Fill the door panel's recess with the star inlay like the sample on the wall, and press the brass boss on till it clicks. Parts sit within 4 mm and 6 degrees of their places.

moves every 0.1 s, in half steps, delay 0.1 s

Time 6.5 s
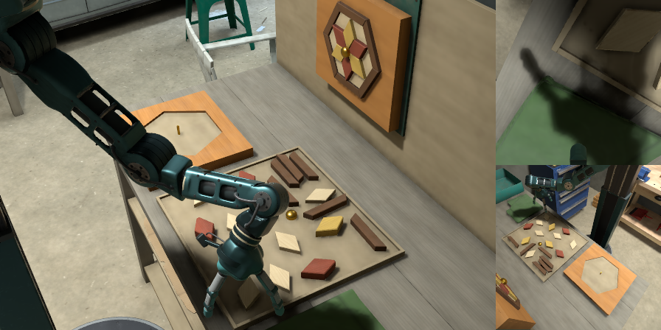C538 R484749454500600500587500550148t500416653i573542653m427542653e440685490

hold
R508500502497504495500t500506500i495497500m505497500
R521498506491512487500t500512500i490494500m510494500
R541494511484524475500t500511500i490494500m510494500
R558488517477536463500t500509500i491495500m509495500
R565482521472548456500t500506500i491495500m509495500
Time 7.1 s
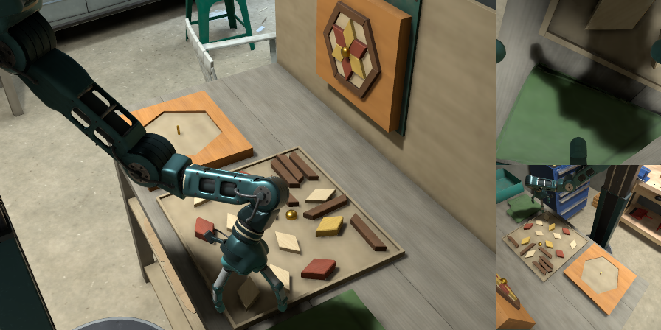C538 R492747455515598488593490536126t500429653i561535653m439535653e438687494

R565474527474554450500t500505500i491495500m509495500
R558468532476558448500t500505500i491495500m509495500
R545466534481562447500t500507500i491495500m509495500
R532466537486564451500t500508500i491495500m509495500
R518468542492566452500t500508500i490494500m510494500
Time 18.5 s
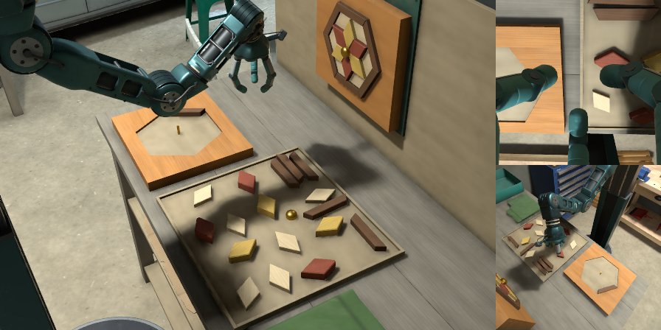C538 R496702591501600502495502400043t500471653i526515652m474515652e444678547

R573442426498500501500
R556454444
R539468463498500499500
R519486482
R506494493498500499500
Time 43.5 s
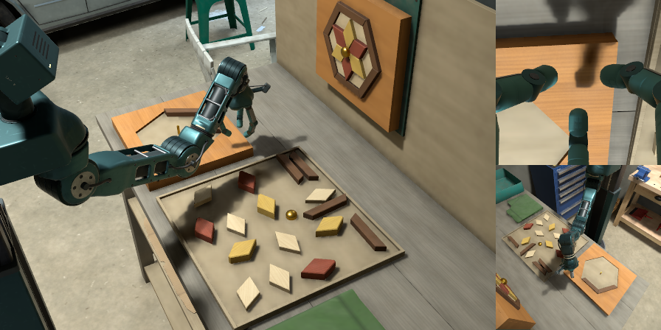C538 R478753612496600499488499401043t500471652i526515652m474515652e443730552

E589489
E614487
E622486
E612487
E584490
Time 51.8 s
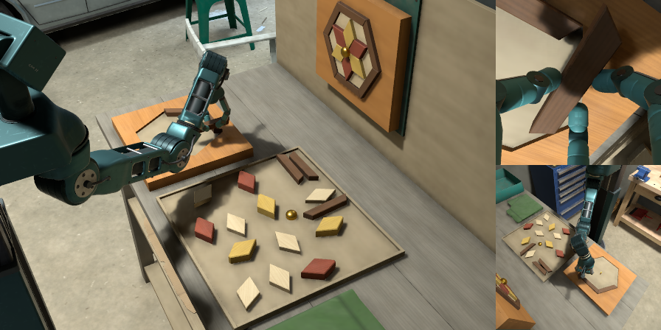C538 R451751623500600500551500414029t500475652i519511651m481511651e433729559

R378498565501456502500i500495499m500495499
R378498562501456502500i500495499m500495499
R379500559500456500500i500495499m500495499
R385502552501458502500i500495499m500495499
R399504543501464502500i500495499m500495499
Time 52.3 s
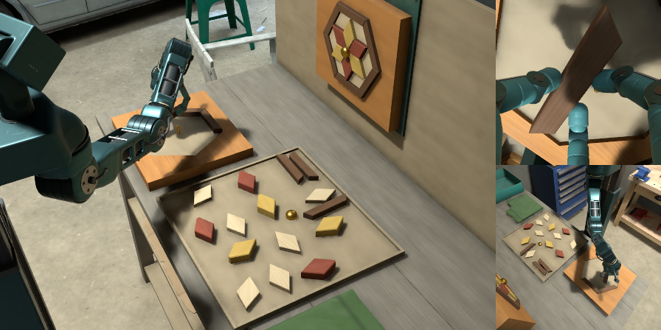C538 R420752638499600500580501440029t500475652i519511651m481511651e417720570

R429514530501474502500i500495499m500495499
R462526517503486500500i500495499m500495499
R487530505i500495499m500495499
R497518500500500500500i500495499m500495499
R502504499500500500500i500495499m500495499
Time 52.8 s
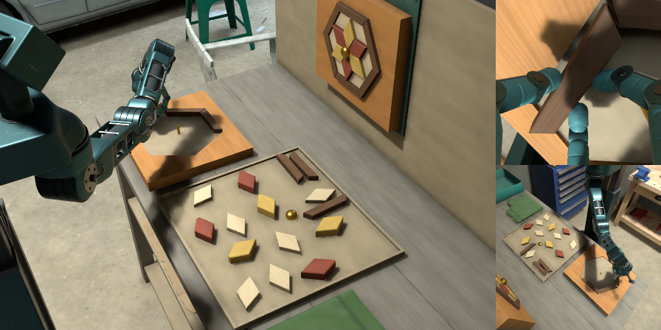C538 R410757643499600500587501450029t500475652i519511651m481511651e412718572

Ri500495499m500495499
Ri500495499m500495499
Ri500495499m500495499
R500500500i500495499m500495499
R502502499500500503500i500495499m500495499
R502504499502500506500i500495499m500495499
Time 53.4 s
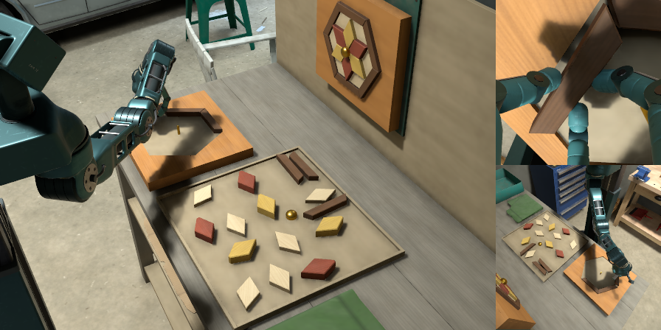C538 R410757643498600501587502450029t500475652i519511651m481511651e412718572

R502508499i500495499m500495499
R502514499i500495499m500495499
R503514500i500495499m500495499
R504514502i500495499m500495499
R504514502i500495499m500495499
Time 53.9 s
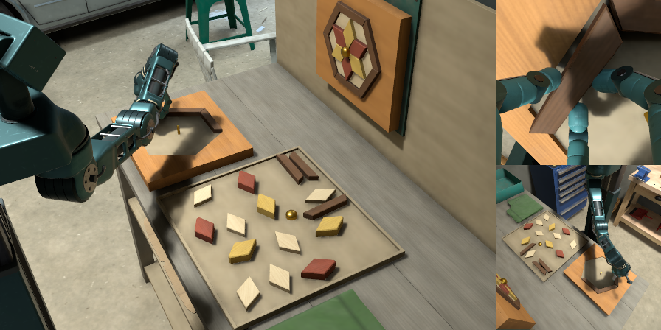C538 R411760643496600502587504450029t500475652i519511651m481511651e413719571

R501514502i500495499m500495499
R494510505500508500500i500495499m500495499
R489504511500514500500i500495499m500495499
R489500509500512500500i500495499m500495499
Ri500495499m500495499
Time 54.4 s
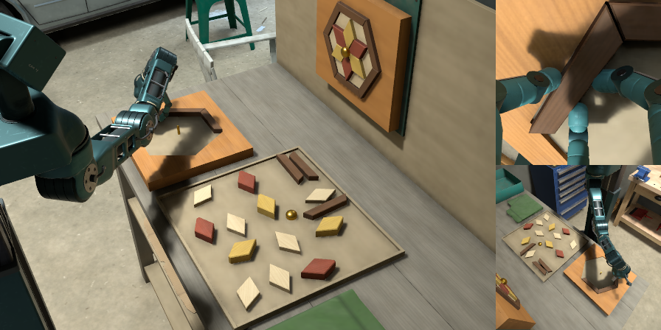C538 R409762644497600501583504445029t500475652i519511651m481511651e412720571

Rt500508497i500495500m500495500
R498498501t500506498i495497498m505497498
hold
Rt500505498i496498498m504498498
Rt500502499i499500500m501499500
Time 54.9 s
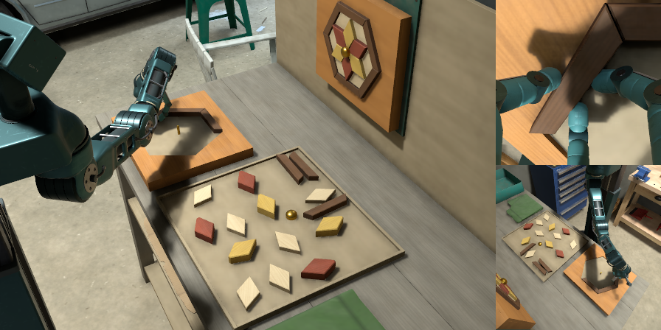C538 R409762644497600502583504444029t500475652i518511651m482511651e412720571

Rt500500499i501501501m499501501
Rt500499500i502501501m498501501
Rt500499500i502501500m498501500
Rt500498500i503502500m497502500
Rt500498500
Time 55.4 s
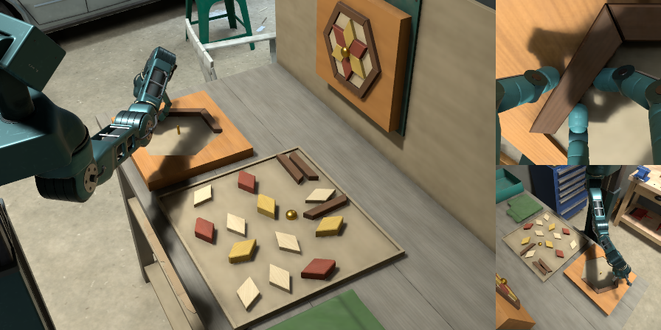C538 R409762644497600502583504444034t500473652i521512651m479512652e412720571

Rt500499500i502501500m498501500
hold
hold
R500498500
R500488500e500488500
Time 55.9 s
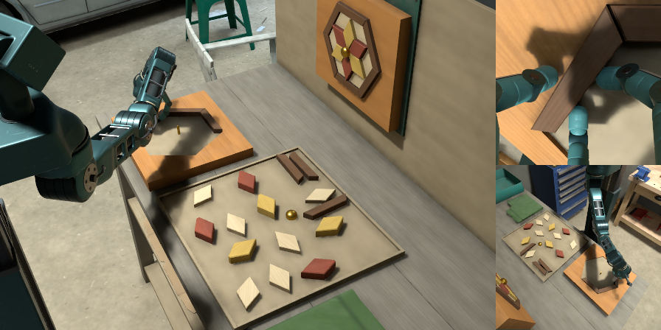C538 R409762644497600502583504444038t500471652i523513651m477513652e412720571

R500472500e500472500
R502458499e500460500
R502448499i501501500m499501500e500454500
R502450499t500499500m498501500e500454500
R500452500i502501501m498501501e500454500
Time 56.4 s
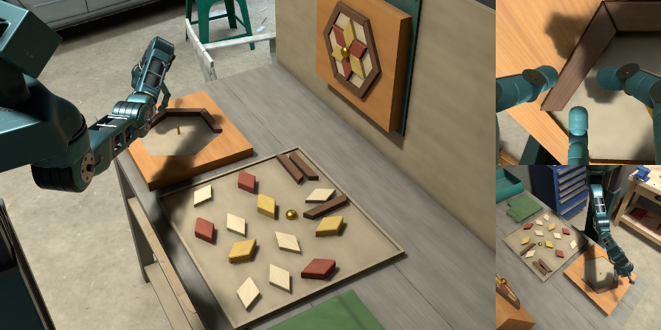C538 R409751645497600502583504444039t500471652i524514651m476514652e412710571

R500456500i502501501m498501501e500456500
R500460500e500460500
R499460498e500462500
R499460498e500460500
R500458500e500458500
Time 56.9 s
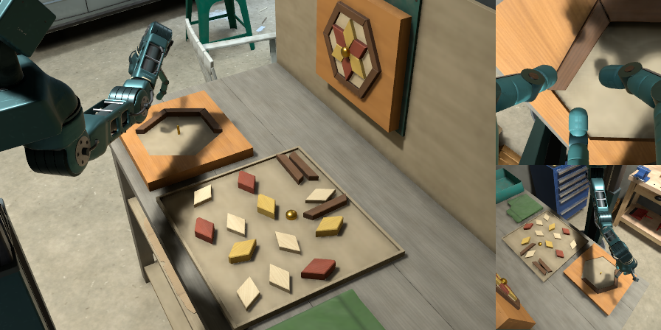C538 R409740644496600502583504444042t500471652i525514652m475515653e412700571

R500462500e500460500
R500462500e500460500
R500458500e500458500
R500460500e500458500
R502468499e499462498
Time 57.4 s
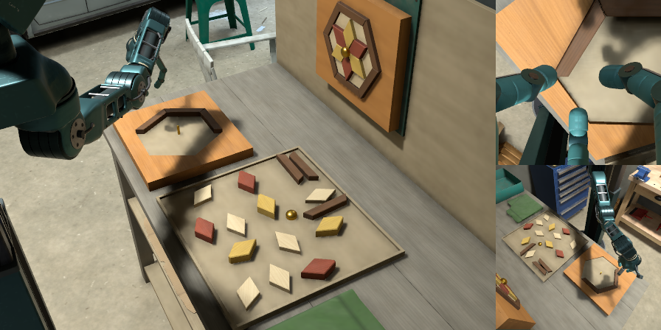C538 R409730645497600502583504444042t500471652i525515652m475515653e412689571

R502482499e500474497
hold
hold
hold
hold
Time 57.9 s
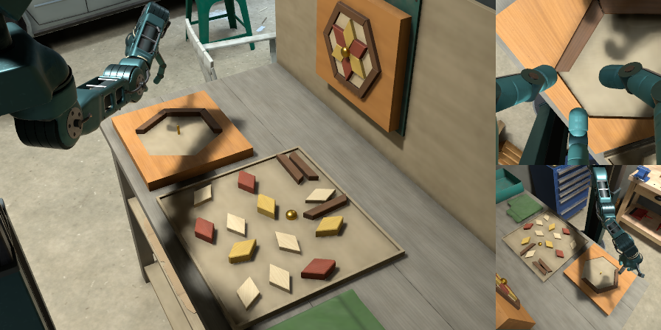C538 R409728644496600502583504444042t500471652i525515652m475515653e412686571

hold
R516500488500506500500t500494500i505503500m495503500
R535504473500512500500t500491500i509505500m492505500
R561510452500522500500t500492500
R580512437500530500500
R596514422499536498500
